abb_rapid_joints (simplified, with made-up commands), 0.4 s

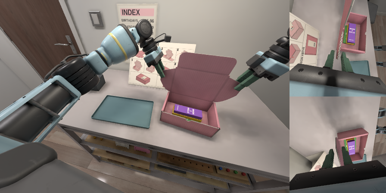R joints 139 31 -98 57 -63 90 -61, 652 -231 192, 1 30 -95, -100 4 0, 26. L joints 122 16 -65 48 102 -92 -60, 668 83 180, -3 -55 -83, -100 8 -2, 22. Torso joints 340. Base. Camera 215 27 427, 70 24 -67, 33 -95 0
T_ROB_R: MoveAbsJ [139.1,31.0,-98.3,56.8,-62.5,90.3,-61.1], v10, fine, tool0;
T_ROB_R: g_MoveTo 25.8;
T_ROB_L: MoveAbsJ [121.9,16.0,-65.2,48.1,102.5,-91.6,-60.5], v10, fine, tool0;
T_ROB_L: g_MoveTo 22.1;
Set_torso [339.5];
Set_base [0.0,0.0,0.0];

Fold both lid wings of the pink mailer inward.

T_ROB_R: MoveAbsJ [139.1,31.1,-98.3,56.6,-62.5,90.4,-61.2], v10, fine, tool0;
T_ROB_R: g_MoveTo 11.8;
T_ROB_L: g_MoveTo 9.1;
Set_base [0.0,-0.1,0.0];
